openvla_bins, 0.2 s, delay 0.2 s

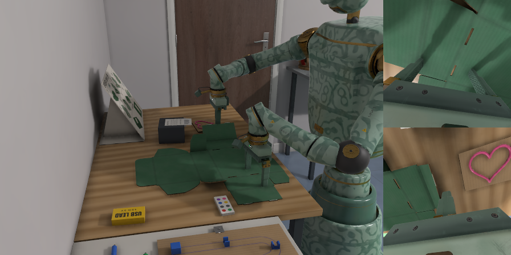R 115 -23 1455, 3 93 38, -18 -37 91, 0. L 218 158 1132, 2 93 38, -29 -36 89, 110. Base. Camera 595, -3 -93 -38

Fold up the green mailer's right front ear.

158 129 128 128 128 128 0 128 128 128 128 128 128 255 128 128 128
